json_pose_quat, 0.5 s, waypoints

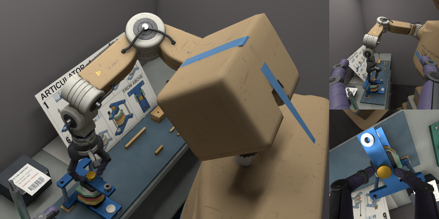R 423 -131 152, 0 0 -100, 69 73 0, 32, tips 0 -24 146, 0 24 146. L 359 184 503, -12 -99 -7, -99 12 -2, 126, tips 0 75 146, 0 -74 147. Base. Camera -2 473 1065, 24 -69 -68, -94 -33 1
{"right": {"position": [0.423, -0.131, 0.152], "rotation": [0.001, 0.370, 0.929, 0.001], "gripper": 0.032, "thumb": [0.000, -0.024, 0.146], "index": [0.000, 0.024, 0.146]}, "left": {"position": [0.359, 0.184, 0.503], "rotation": [0.505, 0.480, -0.551, 0.459], "gripper": 0.126, "thumb": [0.000, 0.075, 0.146], "index": [0.000, -0.074, 0.147]}, "base": [0.000, 0.000, 0.000]}

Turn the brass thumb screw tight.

{"right": {"rotation": [0.001, -0.179, 0.984, 0.001]}, "left": {"position": [0.359, 0.183, 0.503]}}
